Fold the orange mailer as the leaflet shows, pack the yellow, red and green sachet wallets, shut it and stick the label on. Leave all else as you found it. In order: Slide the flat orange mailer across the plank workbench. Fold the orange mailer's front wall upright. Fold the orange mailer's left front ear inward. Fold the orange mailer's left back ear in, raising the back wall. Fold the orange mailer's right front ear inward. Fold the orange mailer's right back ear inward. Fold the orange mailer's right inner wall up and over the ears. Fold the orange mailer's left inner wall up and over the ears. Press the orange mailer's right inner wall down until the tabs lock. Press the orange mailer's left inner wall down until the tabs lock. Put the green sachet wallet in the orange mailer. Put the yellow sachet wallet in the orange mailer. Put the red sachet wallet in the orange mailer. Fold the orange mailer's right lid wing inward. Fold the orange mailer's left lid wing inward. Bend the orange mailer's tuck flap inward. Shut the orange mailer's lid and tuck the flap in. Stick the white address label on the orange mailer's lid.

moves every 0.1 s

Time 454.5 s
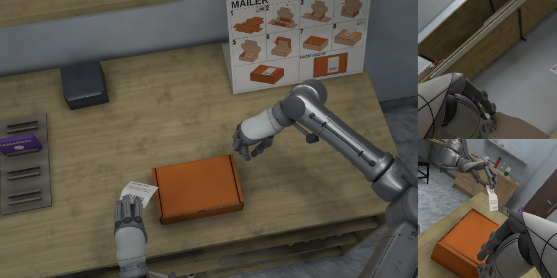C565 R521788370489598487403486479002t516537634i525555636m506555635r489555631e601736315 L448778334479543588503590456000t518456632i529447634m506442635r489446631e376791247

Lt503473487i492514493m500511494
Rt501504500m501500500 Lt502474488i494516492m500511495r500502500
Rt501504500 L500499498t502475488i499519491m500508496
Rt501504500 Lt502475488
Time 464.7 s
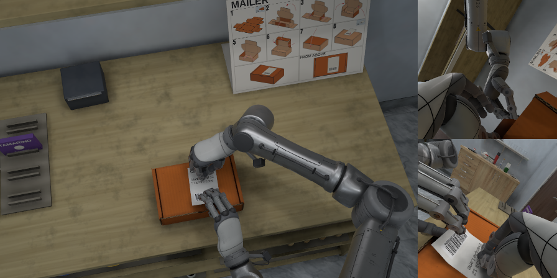C565 R492804362488598488403486481000t519550631i525557636m506548632r489555631e587748320 L496799342447536577499590457032t514475634i525426636m507427635r489426631e436794270

Rt501505497i499491496m500502501 L500499499t500501500
Rt499496500i501496499m501505503
R499499499500500500500t499494501i500498500
hold
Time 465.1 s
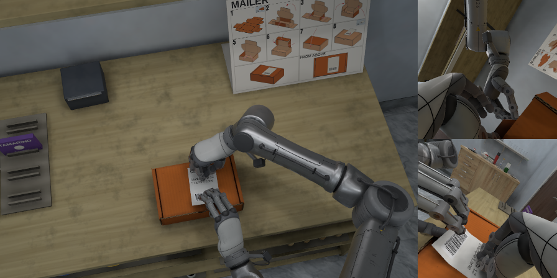C565 R492804362488599488403486481000t518547631i526557636m506549632r489555631e587748320 L496799342447536577499590457033t514475634i525426636m507427635r489426631e436794270

R499500499m500505503
Rm500505503
Lt500500499
R500501499 Lt500499500
R500503499500500499500 L498499498
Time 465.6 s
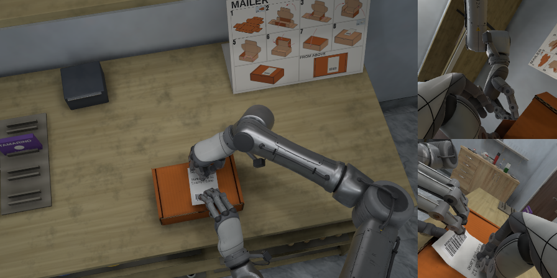C565 R492804362488598488403485481000t518546631i526556636m506549632r489555631e587748320 L496799342447536577499590457032t514475634i525426636m507427635r489426631e436794270

R499505498t499497500 L498499497
Ri499498499 Lt500498500
R500505499499500499500m500506503
hold
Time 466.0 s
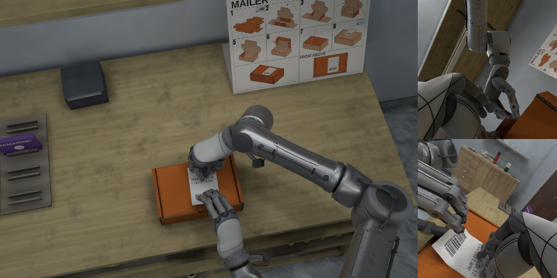C565 R491804362488599488403486481000t518546630i526557636m506549632r489555631e587748320 L496799341447536577499590457031t515473634i525426636m507427635r489426631e436794270

Rt499497501i499497499 Lt500499500
Rm500506504 L500499498
L502498494
L504497489
